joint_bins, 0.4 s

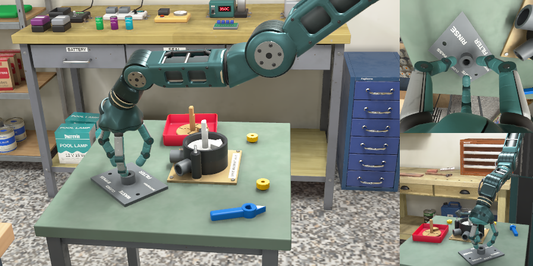R joints -16 43 43 -15 -49 -155, 646 144 914, 0 0 -100, -100 4 0, 45, tips 0 -31 152, 27 15 152, -26 15 152. Torso joints 789. Base. Camera -54 965 1485, 47 -77 -43, -86 -50 -4

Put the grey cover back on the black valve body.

128 130 117 126 136 131 66 128 132 128 125 127 128 131 126 128 128 128 128 128
